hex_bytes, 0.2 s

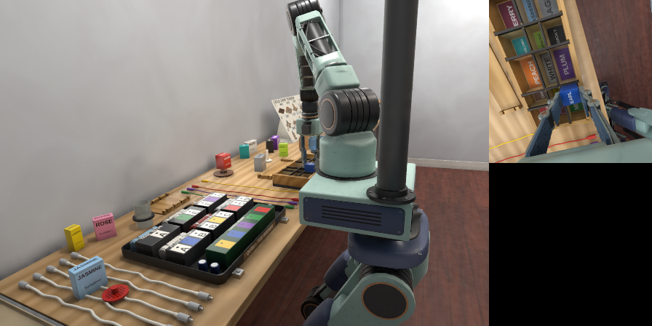R 242 390 1286, 0 100 0, 85 0 -53, 39. Base. Camera 1235, -2 28 96, 100 7 0

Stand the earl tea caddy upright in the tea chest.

7FF7FE80E800800800A47800800800
